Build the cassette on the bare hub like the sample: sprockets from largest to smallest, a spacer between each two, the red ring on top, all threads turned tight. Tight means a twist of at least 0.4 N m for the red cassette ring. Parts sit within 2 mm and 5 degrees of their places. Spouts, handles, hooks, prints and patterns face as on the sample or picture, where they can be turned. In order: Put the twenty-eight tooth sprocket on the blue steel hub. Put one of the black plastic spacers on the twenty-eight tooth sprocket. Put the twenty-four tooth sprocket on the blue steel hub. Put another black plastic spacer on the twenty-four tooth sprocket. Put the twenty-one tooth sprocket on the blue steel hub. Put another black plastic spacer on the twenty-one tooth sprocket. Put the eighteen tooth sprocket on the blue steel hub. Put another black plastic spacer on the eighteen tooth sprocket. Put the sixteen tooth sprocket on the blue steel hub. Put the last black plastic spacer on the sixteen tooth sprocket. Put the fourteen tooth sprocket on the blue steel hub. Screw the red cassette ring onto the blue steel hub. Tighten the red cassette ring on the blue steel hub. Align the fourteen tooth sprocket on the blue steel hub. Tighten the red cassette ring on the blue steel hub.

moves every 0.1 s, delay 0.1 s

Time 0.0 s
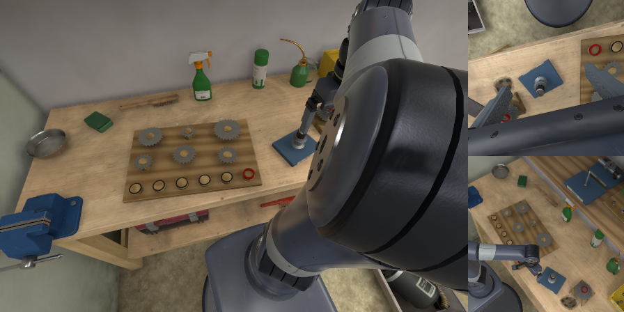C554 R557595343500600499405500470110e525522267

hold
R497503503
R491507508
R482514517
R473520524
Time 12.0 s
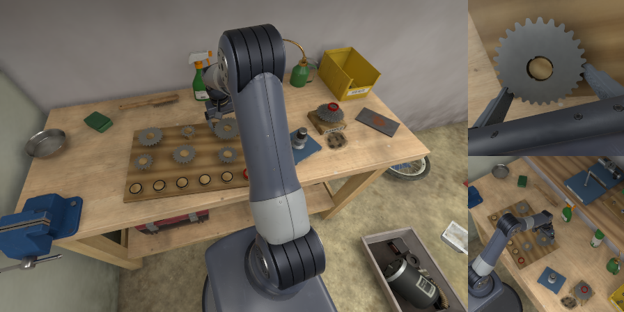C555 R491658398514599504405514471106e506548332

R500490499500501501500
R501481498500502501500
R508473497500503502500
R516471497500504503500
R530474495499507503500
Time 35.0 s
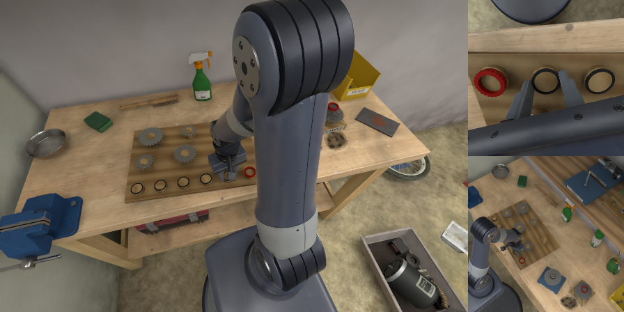C554 R496659343501600500410501456040e514527304

hold
hold
R500499500501500498500
hold
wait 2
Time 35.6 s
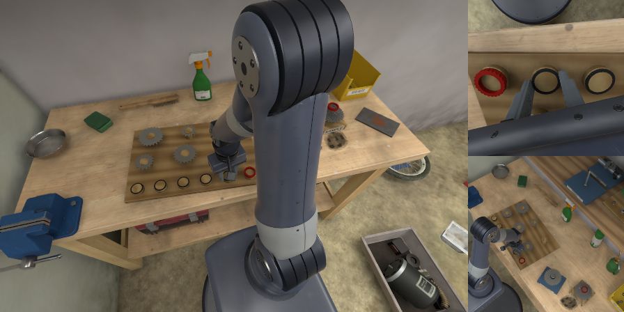C554 R496659343501600500410501456040e514527304

hold
hold
hold
R501499500501500499500
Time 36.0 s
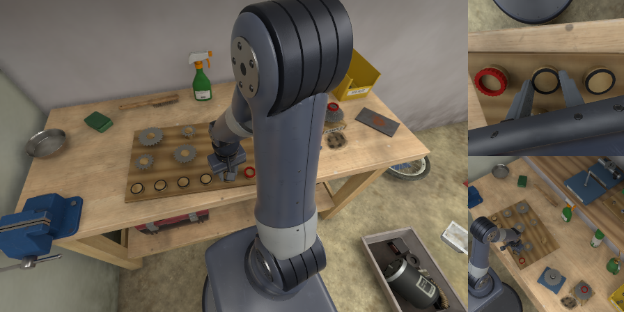C555 R494660341503600501411503455040e512528302

hold
R501500500
hold
hold
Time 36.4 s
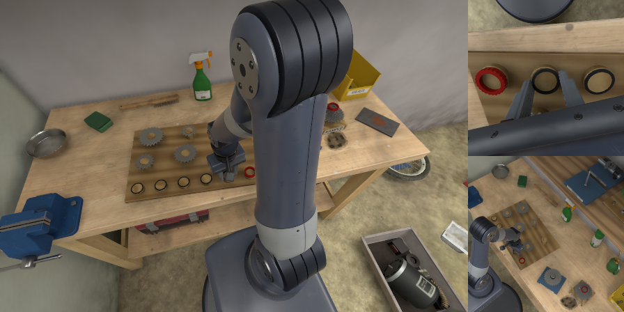C555 R494660341503600502411504455040e512528301

hold
R501501500500500499500
hold
hold
hold
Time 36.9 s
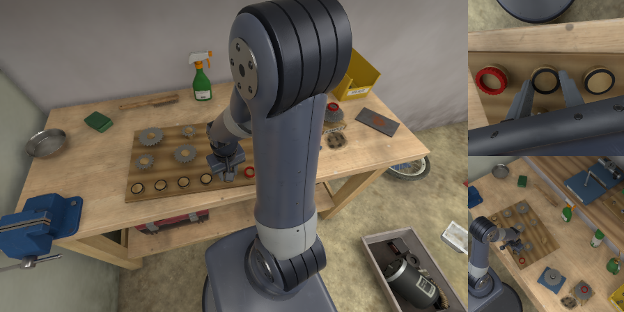C555 R494660341504600502411504455040e512528301

hold
R501500500501500499500
hold
hold
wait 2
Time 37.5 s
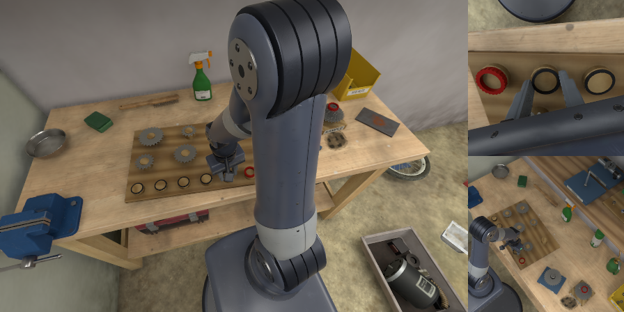C555 R494660341505600503411505455040e512528301

hold
hold
R501500500500500499500
hold
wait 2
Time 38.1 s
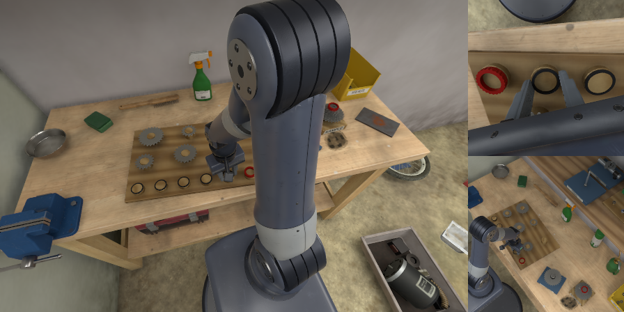C555 R494660341506600503411506455040e512528301

hold
R501500500501500499500
hold
hold
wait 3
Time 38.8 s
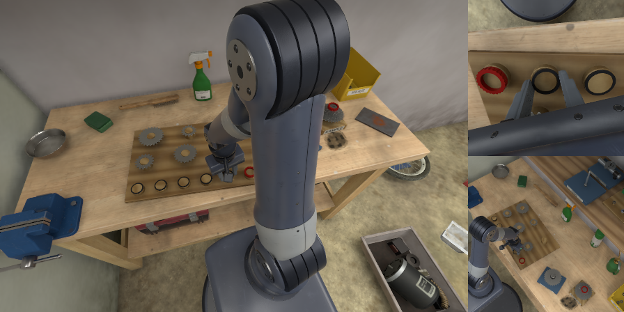C555 R494660341506600503411507455040e511528301

R501500500500500499500
R501499500
R501498500
R501498500
hold
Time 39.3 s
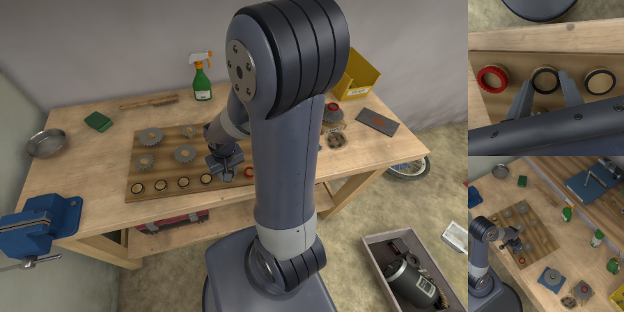C555 R494659341507600503411508455040e511528300

hold
hold
hold
R500499500
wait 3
R500490499500501500500
R501480500500502501500
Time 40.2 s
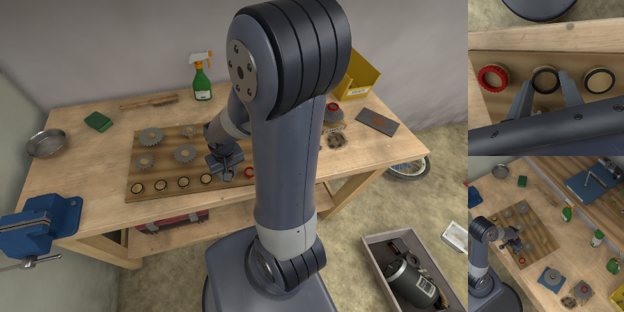C555 R494657341507600503411508455040e512528299

R508474503500504501500
R517474508500505501500
R530479515500506501500
R541485521499508501500
